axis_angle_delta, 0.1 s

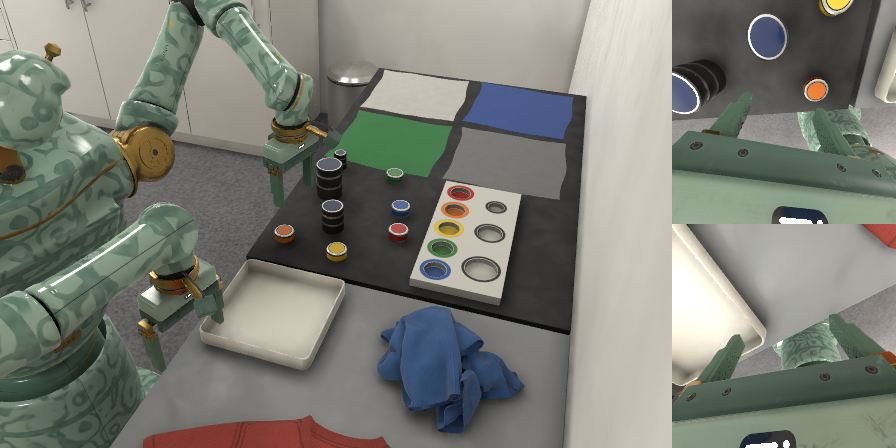R 476 55 826, 0 0 -100, 0 -100 0, 110. L 383 421 864, 0 0 -100, 0 -100 0, 79. Base. Camera 1054 -333 1553, -48 63 -61, 80 60 0

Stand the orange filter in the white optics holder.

right position: 0.0 0.0 0.0
left position: 0.6 -2.4 -1.1; gripper: 6.2
base: 0.0 0.0 0.0
